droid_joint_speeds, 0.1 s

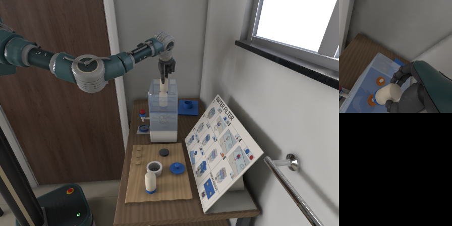R joints 64 44 -42 62 83 -77 -40, 669 -294 311, -1 0 -100, 68 73 -1, 33, tips 15 23 124, 24 70 125, 6 71 125, -10 42 56, -22 42 51. Torso joints 795. Base. Camera 138 -1043 628, 53 70 -49, 80 -60 0

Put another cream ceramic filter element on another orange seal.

[-0.14, -0.03, 0.01, -0.04, -0.01, 0.13, -0.09, 0.81, 0.000, 0.000, 0.000, 0.000, 0.000, 0.000, 0.000, 0.000, 0.000, 0.000, 0.000, 0.000, 0.000, 0.000, 0.000, 0.000, 0.000, 0.000, 0.00]
